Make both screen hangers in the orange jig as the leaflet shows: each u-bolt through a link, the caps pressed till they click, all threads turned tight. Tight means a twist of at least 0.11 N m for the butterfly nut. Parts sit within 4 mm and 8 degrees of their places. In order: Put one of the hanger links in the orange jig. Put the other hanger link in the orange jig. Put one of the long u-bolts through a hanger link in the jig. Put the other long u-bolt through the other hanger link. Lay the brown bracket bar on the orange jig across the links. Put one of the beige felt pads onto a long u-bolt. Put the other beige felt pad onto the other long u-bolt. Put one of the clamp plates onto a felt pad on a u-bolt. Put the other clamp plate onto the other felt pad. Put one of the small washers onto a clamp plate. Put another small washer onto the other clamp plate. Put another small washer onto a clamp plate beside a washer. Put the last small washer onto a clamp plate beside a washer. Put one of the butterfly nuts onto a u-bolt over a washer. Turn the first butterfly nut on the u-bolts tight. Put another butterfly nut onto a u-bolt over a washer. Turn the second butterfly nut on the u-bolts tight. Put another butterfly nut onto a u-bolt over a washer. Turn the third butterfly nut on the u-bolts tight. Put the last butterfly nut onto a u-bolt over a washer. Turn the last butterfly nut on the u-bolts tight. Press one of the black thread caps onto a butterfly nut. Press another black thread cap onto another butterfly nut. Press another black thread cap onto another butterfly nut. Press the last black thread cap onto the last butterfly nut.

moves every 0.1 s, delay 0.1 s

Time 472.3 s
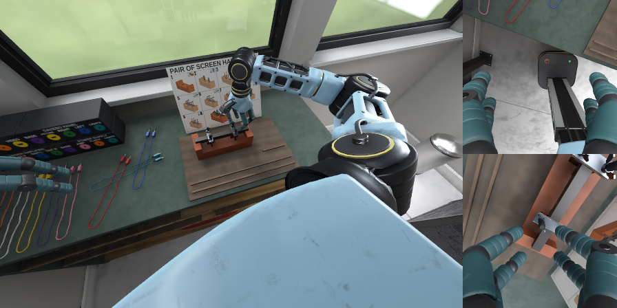C559 R507611356500600500423500564053t518464631i519534632m481534631r481466631e578564331 L415563266500600500580500560112t519566631i519434631m481434631r481566631e388521196 E464558

R479469472500474500500
R484476478500480500500r500498500
R490485486500488500500
Ri500501500
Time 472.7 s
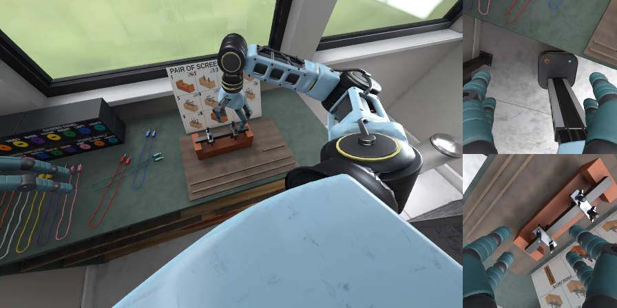C559 R500601348500600501409500541069t518457631i519542631m481542631r481457631e573564334 L415563266500600500580500559112t519566631i519434631m481434631r481566631e389521196 E464558

hold
R500498498499499500500
hold
hold
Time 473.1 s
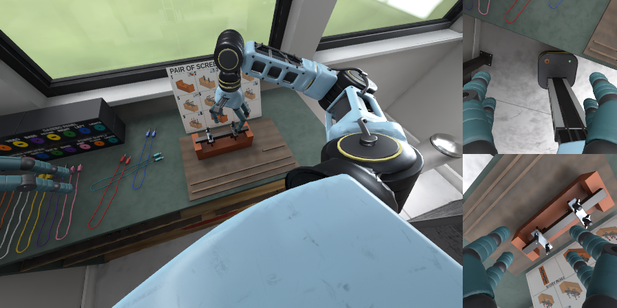C559 R500600347500600500407500538069t518457631i519543631m481543631r481457631e573564334 L415563266500600500580500559112t519566631i519434631m481434631r481566631e389521196 E464558

hold
hold
hold
hold
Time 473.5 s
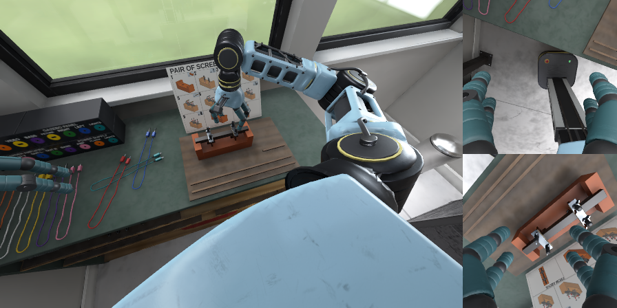C559 R500600347500600500407500538069t518457631i519543631m481543631r481457631e573564334 L415563266500600500580500560112t519566631i519434631m481434631r481566631e389522196 E464558

hold
hold
hold
hold
